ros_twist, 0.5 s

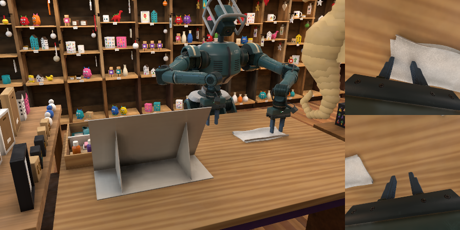R 524 -288 95, -1 0 -100, -2 -100 0, 33. L 552 65 17, 0 -1 -100, -2 -100 1, 42. Base. Camera 1626 -850 560, -90 30 -33, 32 95 -1

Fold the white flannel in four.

right_twist: {linear: {x: 0.000, y: 0.000, z: 0.000}, angular: {x: 0.00, y: 0.00, z: 0.00}}
right_gripper: {position: 0.033}
left_twist: {linear: {x: 0.000, y: 0.000, z: -0.019}, angular: {x: 0.00, y: 0.00, z: 0.00}}
left_gripper: {position: 0.042}
cmd_vel: {linear: {x: 0.000, y: 0.000}, angular: {z: 0.000}}
